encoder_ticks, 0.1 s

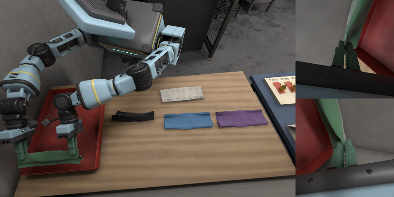R joints 131 25 -97 53 -86 39 -84, 827 -177 997, 73 33 -59, 54 24 80, 5. L joints 139 -6 -109 55 -119 79 0, 739 15 997, 74 33 -59, -54 -24 -81, 5. Torso joints 326. Base. Camera 727 364 1597, -46 -20 -86, -34 94 -4
3542,2327,947,2649,1067,2491,1094,5,3630,1982,811,2677,694,2943,2047,5,326,0,0,2048

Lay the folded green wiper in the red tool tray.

3508,2298,965,2588,1083,2469,1037,5,3603,1967,795,2640,673,2921,2056,5,326,0,0,2048
